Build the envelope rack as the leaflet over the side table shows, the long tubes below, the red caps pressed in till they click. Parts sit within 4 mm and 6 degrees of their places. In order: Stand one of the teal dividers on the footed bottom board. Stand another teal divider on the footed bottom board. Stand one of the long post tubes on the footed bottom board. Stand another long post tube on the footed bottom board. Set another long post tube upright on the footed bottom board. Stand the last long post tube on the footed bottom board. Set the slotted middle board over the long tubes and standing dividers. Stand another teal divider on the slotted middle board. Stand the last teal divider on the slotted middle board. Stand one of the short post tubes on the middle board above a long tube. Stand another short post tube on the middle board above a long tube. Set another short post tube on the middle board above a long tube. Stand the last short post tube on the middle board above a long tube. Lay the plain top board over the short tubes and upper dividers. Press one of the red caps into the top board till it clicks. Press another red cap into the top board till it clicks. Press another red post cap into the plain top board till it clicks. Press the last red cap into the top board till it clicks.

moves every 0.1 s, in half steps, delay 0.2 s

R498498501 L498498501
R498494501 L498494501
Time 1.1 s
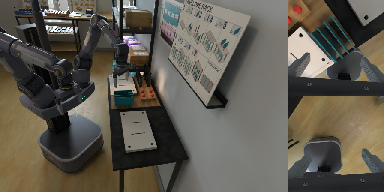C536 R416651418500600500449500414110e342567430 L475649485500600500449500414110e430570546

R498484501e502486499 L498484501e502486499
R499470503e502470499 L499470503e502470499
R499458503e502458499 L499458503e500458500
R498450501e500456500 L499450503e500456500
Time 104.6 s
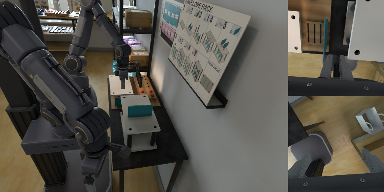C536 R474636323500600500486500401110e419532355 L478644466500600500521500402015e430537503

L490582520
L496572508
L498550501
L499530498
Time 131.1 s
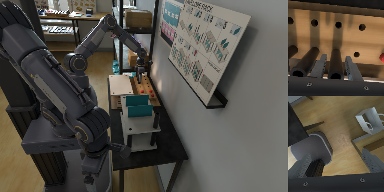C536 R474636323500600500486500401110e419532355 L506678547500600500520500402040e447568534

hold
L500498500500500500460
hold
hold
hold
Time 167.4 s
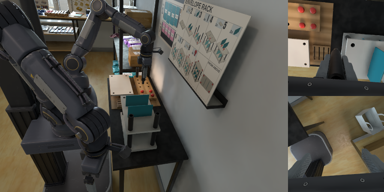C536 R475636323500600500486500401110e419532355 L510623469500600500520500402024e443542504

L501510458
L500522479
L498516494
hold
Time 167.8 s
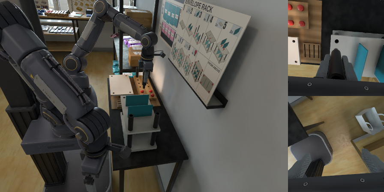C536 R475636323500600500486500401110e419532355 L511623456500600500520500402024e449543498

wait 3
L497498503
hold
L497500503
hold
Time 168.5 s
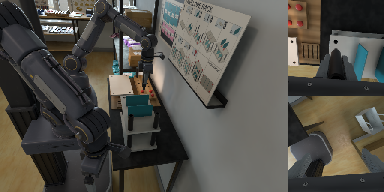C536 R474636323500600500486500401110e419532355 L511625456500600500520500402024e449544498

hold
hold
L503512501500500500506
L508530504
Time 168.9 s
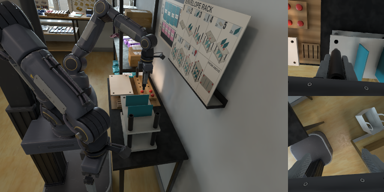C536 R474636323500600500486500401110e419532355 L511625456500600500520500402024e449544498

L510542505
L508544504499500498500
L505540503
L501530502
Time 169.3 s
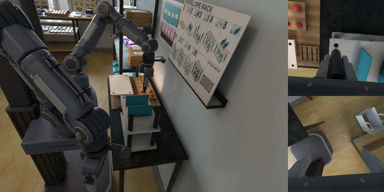C536 R475636323500600500486500401110e419532355 L513633457500600500520500402025e453546498

L498522501500500500506
L498516501
L499508503
hold
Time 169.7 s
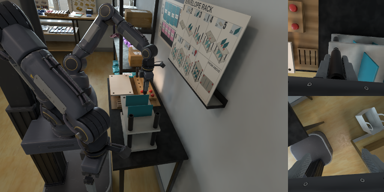C536 R474636323500600500486500401110e419532355 L514639457500600500520500402025e455548498

hold
L498498501
L498500501
L498510501
L498520501
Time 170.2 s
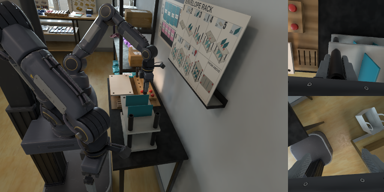C536 R474636323500600500486500401110e419532355 L514639457500600500520500402025e456548498

L498524501
L498520501
L496512501
hold
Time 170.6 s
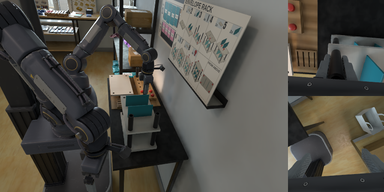C536 R474636323500600500486500401110e419532355 L514644457500600500520500402025e458549497

hold
L498500501500500500515
hold
hold
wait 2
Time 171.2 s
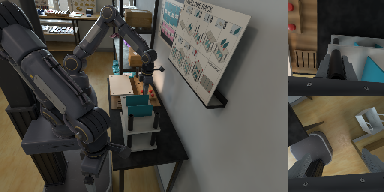C536 R474636323500600500486500401110e419532355 L514645457500600500520500402025e458549497

L498498501
L498494501
L498476501
L498454501
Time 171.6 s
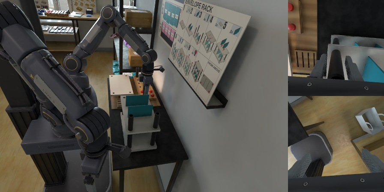C536 R474636323500600500486500401110e419532355 L514645457500600500520500402040e458549497

L498426501
L499406503e469480508
L497408505
L497422511500498500500
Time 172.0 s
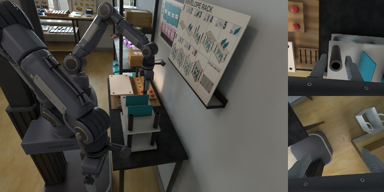C536 R474636323500600500486500401110e419532355 L514633457500600500520500402040e454547498

L495454523500496500500
L492482540501492497500
L490508566503488497500
L488522588503484497500
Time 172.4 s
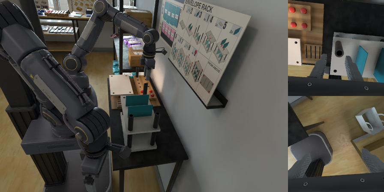C536 R474636323500600500486500401110e419532355 L513620462501600500523500403040e447543500

L486528601501480497500
L486530607501480496500
L485532610503480495500
L485532610503480497500
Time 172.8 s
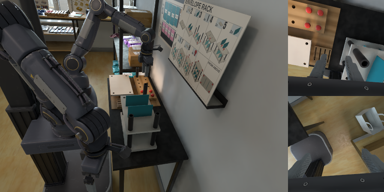C536 R474636323500600500486500401110e419532355 L511625482503600502536500407040e440541506

L486530607503478497500
L485532610503478497500
L484532608504480494500
L485530610504480494500e488510527
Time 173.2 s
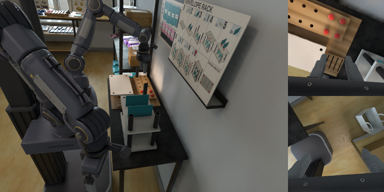C536 R474636323500600500486500401110e419532355 L509632505505600504550501414040e435542511

L485530610503478495500
L486530607503480497500
L486530607503480497500
L484532608503480495500
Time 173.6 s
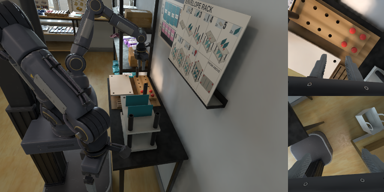C536 R474636323500600500486500401110e419532355 L506638526507600507562501421040e433543516

L484532608504480494500
L486530605505480496500
L486530607503478497500
L486530607503478495500
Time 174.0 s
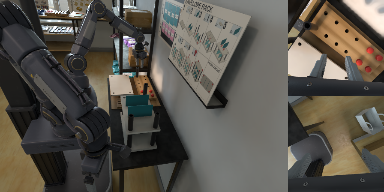C536 R474636323500600500486500401110e419532355 L504645549509599510573501431040e434547521

L487534597503482495500
L487536578503486497500
L493534549503490497500
L497530522
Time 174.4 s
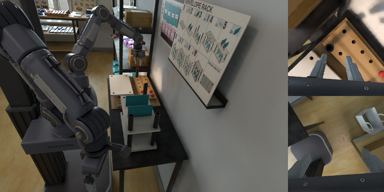C536 R474636323500600500486500401110e419532355 L501654573510599514582500443040e438556530

L498518507
hold
hold
hold
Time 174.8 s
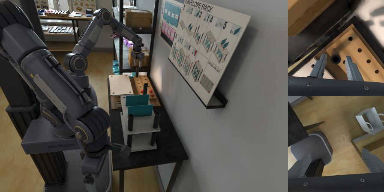C536 R474636323500600500486500401110e419532355 L501658576510598515584500445040e439558532

hold
hold
L499498496
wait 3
L497512499
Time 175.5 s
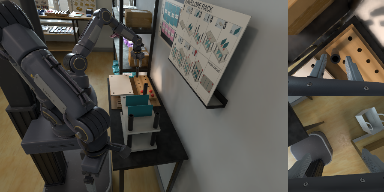C536 R474636323500600500486500401110e419532355 L501658575510598515584500445040e439558531

L497528499e506516513
L498548501e512526517
L498558501e518530517
L499558498500498500500e519530515
L499554496
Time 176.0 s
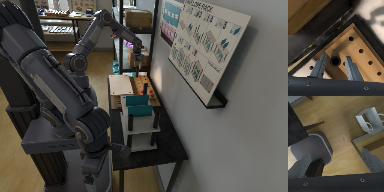C536 R474636323500600500486500401110e419532355 L501666576510598515583500445040e441563534

L497542499500500500500
L498528501
L498512501
hold
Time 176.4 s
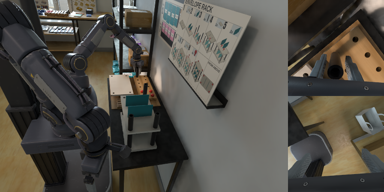C536 R474636323500600500486500401110e419532355 L501677575510599514584500445040e444568536

hold
hold
L499498498500500500460
hold
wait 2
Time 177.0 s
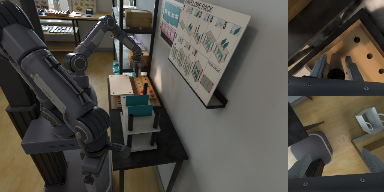C536 R474636323500600500486500401110e419532355 L501678575510598514584500445040e445568536

hold
hold
L497488499
L497468499
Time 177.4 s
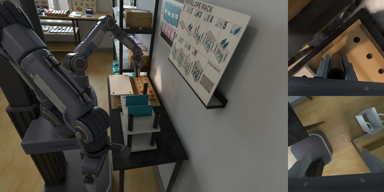C536 R474636323500600500486500401110e419532355 L501678575510598514584500445025e445568536

L499442498
L499420496
L496414480500504500500
L494424456500508500500
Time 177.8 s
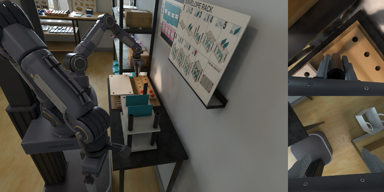C536 R474636323500600500486500401110e419532355 L501672575510598514584500446025e443565535

L491440432500512500500
L488454409500516500500
L486464399500518500500
L486468399500518500500
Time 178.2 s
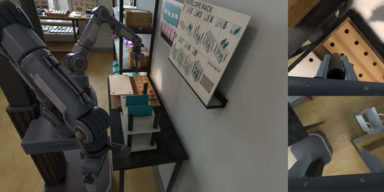C536 R474636323500600500486500401110e419532355 L500656567511598514581500441025e436554528

L486468399498518501500
L486466397498518501500
L486466397498518501500
L485468400501520502500
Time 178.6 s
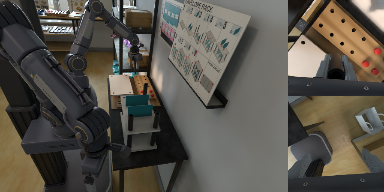C536 R474636323500600500486500401110e419532355 L497649545513598513572500431025e429544519

L485466395500520500500
L486466397500518500500
L486466397498518501500
L485468400498518501500
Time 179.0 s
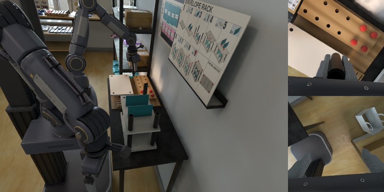C536 R474636323500600500486500401110e419532355 L494641520514598511560500420024e420537511

L485466395500520500500
L486466399500518500500
L486468399498518501500
L485468395498518501500
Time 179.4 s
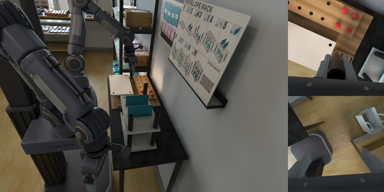C536 R474636323500600500486500401110e419532355 L491634498515598509549501413024e416535507

L486468397500518500500
L486466399500518500500
L486466399498518501500
L485468402498518501500e525502494
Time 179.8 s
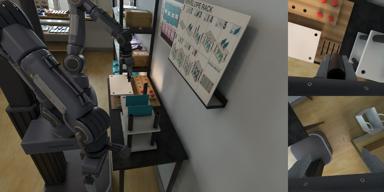C536 R474636323500600500486500401110e419532355 L488627476516598507536501407024e416534504

L486476410498518501500
L489490426500514500500
L494508447500510500500
L497522470
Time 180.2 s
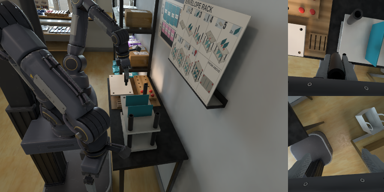C536 R474636323500600500486500401110e419532355 L485621456517598504524500403024e422534502

L496520489498502501500
L497510499
hold
hold
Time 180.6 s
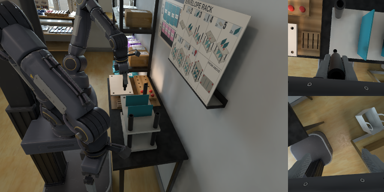C536 R474636323500600500486500401110e419532355 L485624450517599504521500402024e426535501

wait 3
L497498503
L497500503
hold
hold
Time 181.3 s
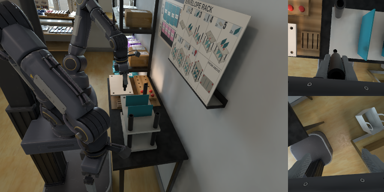C536 R474636323500600500486500401110e419532355 L484625451517599503521500402024e426535501

L498498501
L498500501500500500506
L498514501
L498530501
L498542501
L496546501
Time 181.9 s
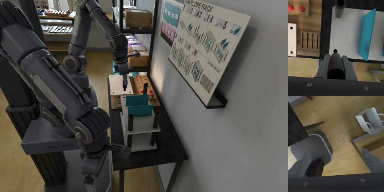C536 R474636323500600500486500401110e419532355 L484626451516599504521500402024e427535501

L496540501
L498528501
L498522501499500498506
L498516501
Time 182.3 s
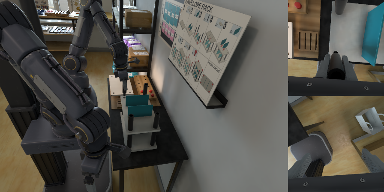C536 R474636323500600500486500401110e419532355 L484635451517599504521500402025e432536500

hold
hold
hold
L498512501
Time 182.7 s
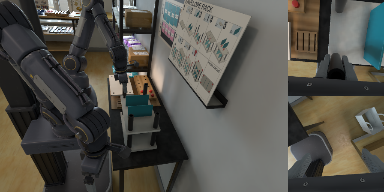C536 R474636323500600500486500401110e419532355 L484639450517598503521500402025e434537499

L498522501
L499526503
L498520501
L498512501
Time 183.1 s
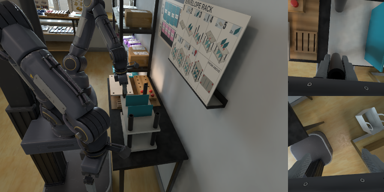C536 R474636323500600500486500401110e419532355 L484642451517598503521500402025e437537498

hold
L498500501
L498500501500500500500
L498500501500500500540
L498500501500500500540
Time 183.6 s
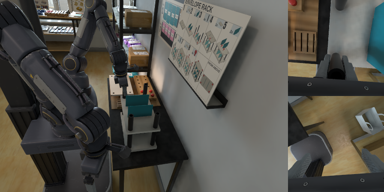C536 R474636323500600500486500401110e419532355 L484645450517598503521500402025e438538498

L498500501500500500540
L498500501500500500540
L499498503500500500540
L499498503500500500540
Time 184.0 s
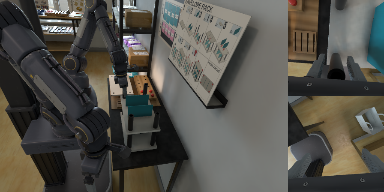C536 R474636323500600500486500401110e419532355 L484645450517598504521500402055e438538498

L498498501500500500540
L498500501500500500540
L498500501499500498540
L498500501499500498540
L498498501500500500538
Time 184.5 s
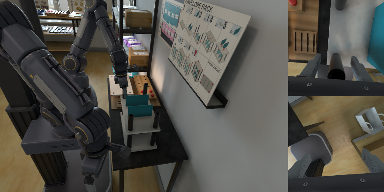C536 R474636323500600500486500401110e419532355 L484645451517598504521500402072e438538498

hold
hold
hold
R497498505
